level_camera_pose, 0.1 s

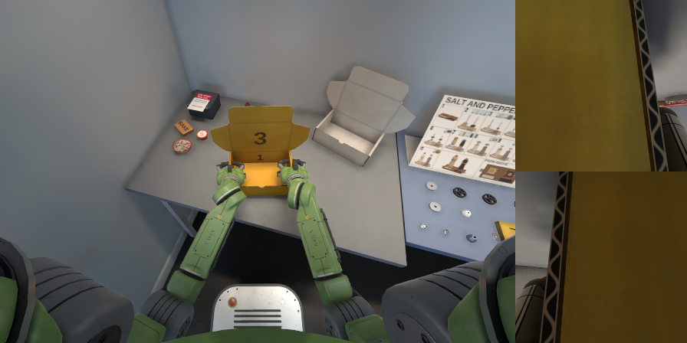R 123 690 483, -1 57 82, -100 1 -2, 5, tips 17 -13 145, 18 8 142, -18 7 143, -18 -13 144. L -101 692 473, -9 59 80, -100 -4 -9, 7, tips 17 11 144, 18 -12 142, -18 -9 144, -18 11 144. Base. Head 0 57. Camera 734, 0 83 55, 100 0 0
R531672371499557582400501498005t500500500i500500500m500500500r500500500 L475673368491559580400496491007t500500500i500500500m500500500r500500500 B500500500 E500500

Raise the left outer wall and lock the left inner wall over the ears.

R531676370498557582400500498000t501511495i500496499m500489495r500511496 L474681368491558581400496491000t502483492i500515493m500525486r500474486
